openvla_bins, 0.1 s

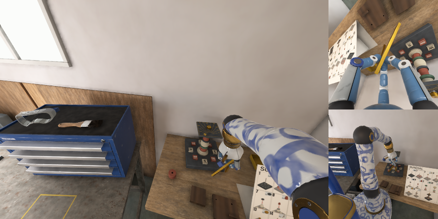R 309 254 556, 24 79 57, -23 -52 82, 1, tips 0 -14 146, 3 4 145, -4 4 144. Base. Camera 771, 0 -85 -53

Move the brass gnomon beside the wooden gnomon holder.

128 149 128 129 144 138 4 128 128 128 128 128 128 128 128 128 128 128 128
